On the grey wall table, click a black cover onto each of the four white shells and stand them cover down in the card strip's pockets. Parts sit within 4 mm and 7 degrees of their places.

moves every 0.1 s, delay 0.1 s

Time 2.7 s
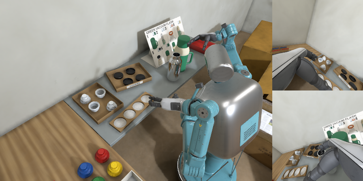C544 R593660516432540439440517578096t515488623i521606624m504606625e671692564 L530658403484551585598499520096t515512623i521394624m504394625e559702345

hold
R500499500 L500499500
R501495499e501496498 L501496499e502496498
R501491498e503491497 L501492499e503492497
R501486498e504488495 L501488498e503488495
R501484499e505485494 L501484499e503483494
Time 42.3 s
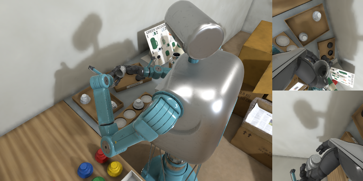C544 R480667467437452438422533553068t515505624i521589626m504588625e600693482 L475666460547498588515402490061t516492624i521416625m504416625e475686361

R498500497
hold
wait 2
Rt500506500i500495500m500495500
hold
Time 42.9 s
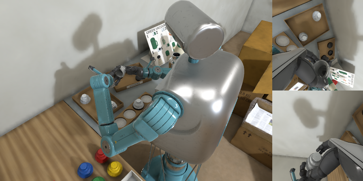C544 R479667466437452438422534553068t515505624i521589626m504588625e599691485 L475666460547498588515402490061t516492624i521416625m504416625e475686361

Rt500506500m500495500
Rt500505500i500495500m500495500
Rt500504500i500495500m500495500
Rt500504500i500495500m500495500
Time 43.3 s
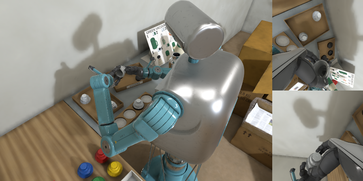C544 R479667466437452438422534553056t515511624i521583626m504583626e599691485 L475666460547498588515402490061t516492624i521416625m504416625e475686361

Rt500499500i500495500m500495500
Ri500495500m500499500
Rt501517498i500490499m500495499
Rt503535492i499481496m500490497
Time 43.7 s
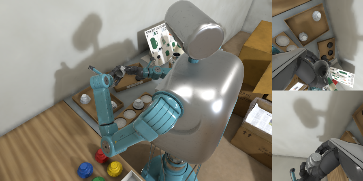C544 R479667466437452438422534553051t515511624i521578626m504578626e599691485 L475666460548498588515402490061t516492624i521416625m504416625e475686361

Rt504548484i499472492m500485495 Lt500488500i499507500m500504500
Rt504545484m500485495 Lt500496500i500502500m500501500
Rt504545483i499468490m501482495 Lt500501500i500499500m500499500
Lt500502500i500499500
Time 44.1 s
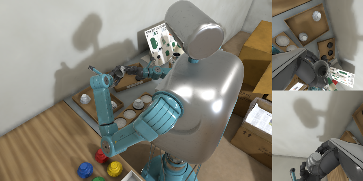C544 R479667466437452438422534553044t516517624i521577625m504577625e599691485 L475666460547498588515402490061t516491624i521416625m504415626e475686361

Lt500502500i500498500m500499500
Lt500503500i500498500m500498500
Lt500506500i500494500m500494500
Lt500510500i500490500m500489500
Re499502496 Li500491500m500491500
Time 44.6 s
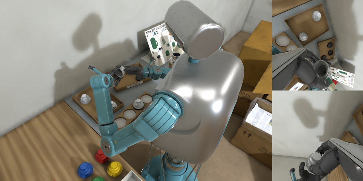C544 R479667466437452438422534553043t516518624i521576625m504576625e599691485 L475666460547498588515402490072t516497624i521410626m504410626e475686361

Re499507486 Lt499505500
Re499512476
Re497513469
Re497509475 L498500498
